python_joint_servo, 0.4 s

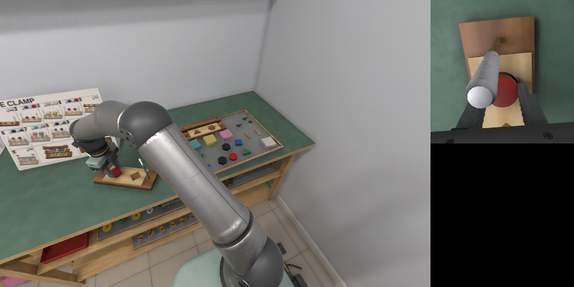R joints -28 44 11 77 -9 60 -19, 553 347 809, 0 0 -100, 85 -52 0, 38. Torso joints 380. Base. Camera 7 118 1393, 64 -28 -72, -39 -92 0
arm.servo_j([-0.480, 0.766, 0.187, 1.337, -0.149, 1.054, -0.334])
arm.gripper.move(0.038)
torso.move(0.380)
base.move(0.000, 0.000, 0.000)

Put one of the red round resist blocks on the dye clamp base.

arm.servo_j([-0.481, 0.779, 0.186, 1.345, -0.151, 1.032, -0.332])
arm.gripper.move(0.030)
